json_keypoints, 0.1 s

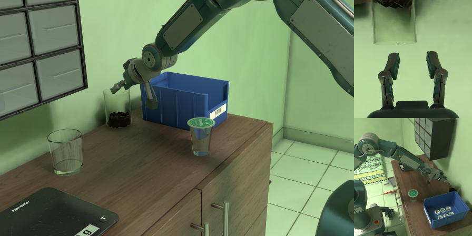R 741 -195 140, 78 -21 -58, 26 97 0, 36. Camera 77 693 489, 44 -81 -38, -88 -47 -2
{"arm": {"points": [647.2, -169.6, 210.2, 734.1, -221.6, 140.1, 748.6, -167.5, 140.3]}}

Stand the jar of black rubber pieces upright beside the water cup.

{"arm": {"points": [651.9, -170.5, 207.4, 738.9, -222.5, 137.4, 753.4, -168.5, 137.6]}}
